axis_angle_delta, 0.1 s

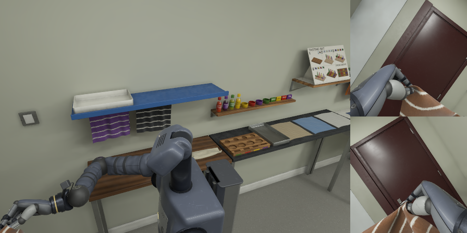R 598 2 1238, 61 78 -14, 78 -55 30, 0, tips 14 42 125, 16 54 126, 6 45 63, -10 43 56, -22 42 51. L 590 215 1230, 65 -74 -15, -74 -60 -30, 0, tips 15 -40 125, 17 -51 125, 6 -45 63, -11 -43 56, -22 -42 51. Base. Camera 213 529 1816, -23 -86 -45, -96 27 -1

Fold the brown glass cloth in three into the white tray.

right position: -0.1 0.0 0.1; thumb: 0.2 1.1 -0.4; index: 0.2 -1.2 -0.4; middle: 0.0 0.0 0.1; ring: 0.0 0.0 0.0; little: 0.1 -0.1 0.1
left position: -0.1 0.0 0.1; rotation: -0.25 -0.94 0.24 0.1; thumb: 0.1 -1.1 -0.4; index: 0.2 1.0 -0.3; middle: 0.0 0.0 0.1; ring: 0.0 0.0 0.0; little: 0.0 0.0 0.0
base: 5.1 0.0 -0.2
